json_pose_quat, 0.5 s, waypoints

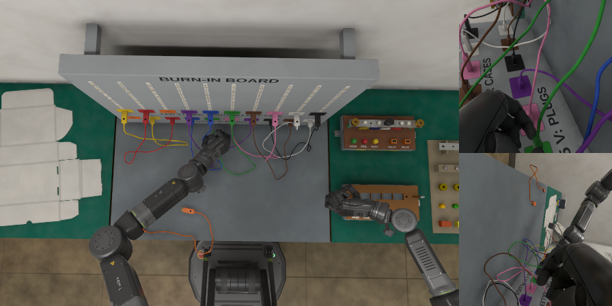R 412 -294 162, 73 34 -59, -43 90 0, 16, tips 17 25 106, 17 69 108, 7 44 74, -10 40 66, -21 39 60. L 609 105 85, 80 17 -58, -22 98 -1, 4, tips 18 -33 107, 18 -59 109, 6 -45 63, -10 -43 56, -22 -42 51. Base. Camera 383 61 1275, 13 -1 -99, 1 -100 1
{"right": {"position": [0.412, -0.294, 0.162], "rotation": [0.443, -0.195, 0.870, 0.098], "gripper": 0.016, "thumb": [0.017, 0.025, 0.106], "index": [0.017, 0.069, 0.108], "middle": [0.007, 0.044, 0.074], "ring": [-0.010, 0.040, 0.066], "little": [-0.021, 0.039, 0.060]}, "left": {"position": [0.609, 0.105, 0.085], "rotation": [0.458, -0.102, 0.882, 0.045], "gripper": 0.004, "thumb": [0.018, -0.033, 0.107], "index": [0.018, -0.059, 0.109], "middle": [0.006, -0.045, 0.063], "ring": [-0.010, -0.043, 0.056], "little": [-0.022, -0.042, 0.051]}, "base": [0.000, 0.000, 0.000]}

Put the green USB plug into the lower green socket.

{"right": {"rotation": [0.443, -0.195, 0.869, 0.098], "ring": [-0.010, 0.040, 0.065], "little": [-0.021, 0.039, 0.061]}, "left": {"position": [0.633, 0.117, 0.077], "rotation": [0.458, -0.002, 0.889, -0.009], "gripper": 0.000, "thumb": [0.019, -0.043, 0.102], "index": [0.021, -0.046, 0.102], "middle": [0.006, -0.045, 0.062], "little": [-0.022, -0.042, 0.050]}}
